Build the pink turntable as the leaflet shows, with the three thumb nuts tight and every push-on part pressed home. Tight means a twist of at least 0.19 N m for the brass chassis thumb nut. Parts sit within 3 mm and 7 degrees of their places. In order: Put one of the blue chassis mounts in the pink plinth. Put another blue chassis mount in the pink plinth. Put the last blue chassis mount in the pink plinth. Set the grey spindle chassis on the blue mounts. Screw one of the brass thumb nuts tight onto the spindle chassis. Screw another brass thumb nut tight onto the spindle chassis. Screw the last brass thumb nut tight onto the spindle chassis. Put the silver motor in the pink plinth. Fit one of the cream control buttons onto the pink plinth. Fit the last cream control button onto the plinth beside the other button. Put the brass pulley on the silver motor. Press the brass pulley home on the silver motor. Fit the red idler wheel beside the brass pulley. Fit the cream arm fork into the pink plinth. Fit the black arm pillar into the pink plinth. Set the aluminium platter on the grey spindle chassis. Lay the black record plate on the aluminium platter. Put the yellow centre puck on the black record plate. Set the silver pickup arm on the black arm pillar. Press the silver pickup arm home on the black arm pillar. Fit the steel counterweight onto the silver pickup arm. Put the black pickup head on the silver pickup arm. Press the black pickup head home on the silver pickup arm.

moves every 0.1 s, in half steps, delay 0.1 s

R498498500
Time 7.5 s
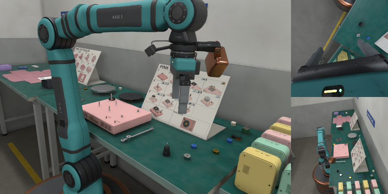C519 R525556389500600500498500600110

B497499500
B488497500
B476493500
B464490500
B454487500
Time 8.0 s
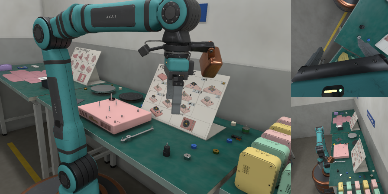C519 R516556386500600500498500600110

B445485500
B440483500
B437482500
B437482500
B438483500
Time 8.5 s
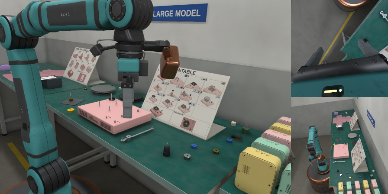C519 R485556376500600500498500600110

B442484500
B449486500
B459488500
B469491500
B481494500
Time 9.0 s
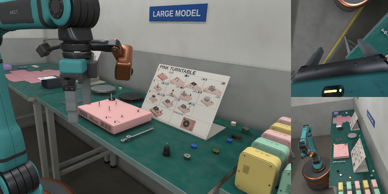C519 R460556369500600500498500600110

hold
hold
hold
hold
hold
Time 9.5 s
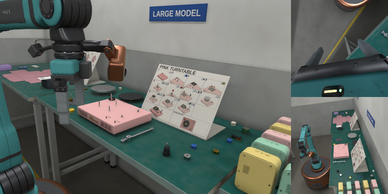C519 R459556368500600500498500600110

R506500509500494500460
R520504518500486500460
R543510536500474500460
R565514553500460500472
R587520573500446500500
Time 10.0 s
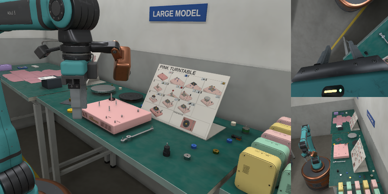C519 R466557374500600500483500599048

R602524584500436500500
R612528592502432500500
R615528594502430500500
R615528596502430500500
R615528596502428498500
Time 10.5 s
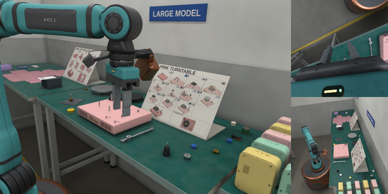C519 R491563393499600499437500577048

R615528596502428498500
R615528596502428500500
R617528595502430500500
R617528595502430500500
R617528595502428500500
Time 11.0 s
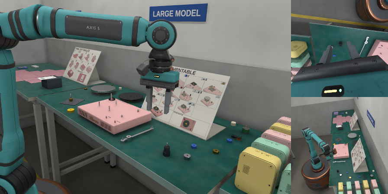C519 R518570414500600499405500532048

R615528594502428500500
R607526589502434500500
R597524579502442498500
R575516562502454498500
R552512544502466498500
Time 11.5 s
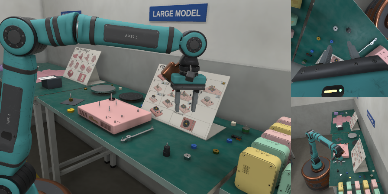C519 R541576432500600500401500483048

R528504525500480500500
R513502512
hold
hold
hold
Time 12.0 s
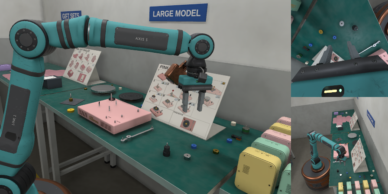C519 R546577435500600500403500475048

hold
hold
R496496499
R496494499
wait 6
R498494500
R501494504
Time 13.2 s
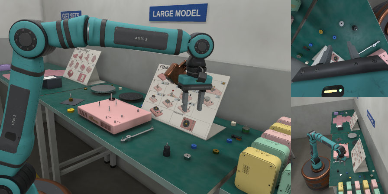C519 R545577435500600500403500475048

R506512507
R511542512
R516580519
R522610524502500500500
R524624527
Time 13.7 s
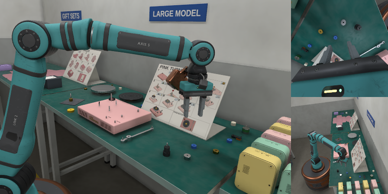C519 R548589438500600500403500475048

R524622527
R519600520
R511574514
R504540507500500498500
hold
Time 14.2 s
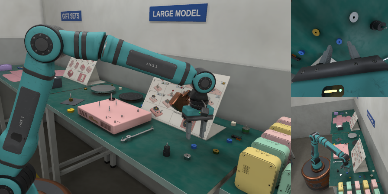C519 R553610442500600500403500475048

R500502500
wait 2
R498498500
hold
R498500500
R498510500
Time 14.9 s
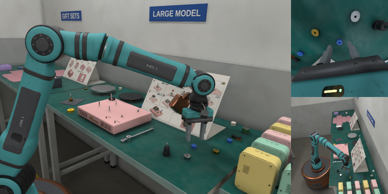C519 R553611443500600500403500475048

R498522500
R498536500
R500542498
R498532498
R498516498
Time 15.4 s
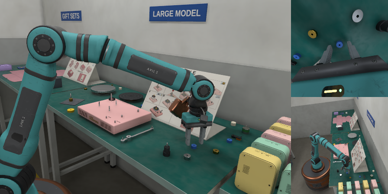C519 R553618443500600500403500475048

hold
hold
R498498500500500500460
R498498500500500500460
R498498500500500500465
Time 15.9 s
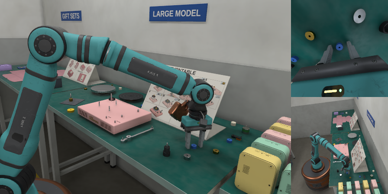C519 R553619442500600500403500475024

hold
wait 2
R498484500
R496470501
R480454511
R458448525
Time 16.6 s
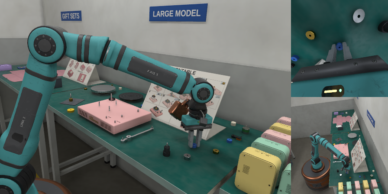C519 R553616443500600500403500475021

R424452545
R397460563
R377466574
R370468579
R366470580
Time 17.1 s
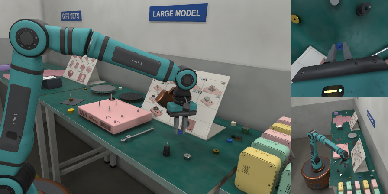C519 R533607455501600500403501475021

R366470580
R364470581
R364468581
R364468583
R366468582
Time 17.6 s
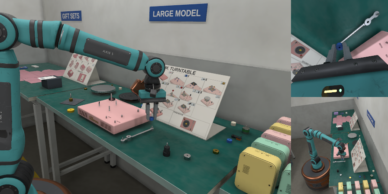C519 R503601474501600500403501475021

R366470582
R366470580
R366470580
R369470577
R386476568
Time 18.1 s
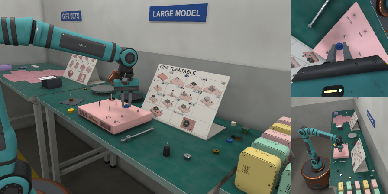C519 R474594493501600500403501475021

R406484555
R439504538
R464522522
R486530509
R494524501
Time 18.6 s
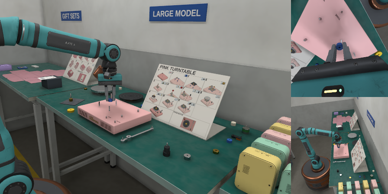C519 R458595503500600500403500475021

R498514498
R498506498
hold
hold
hold
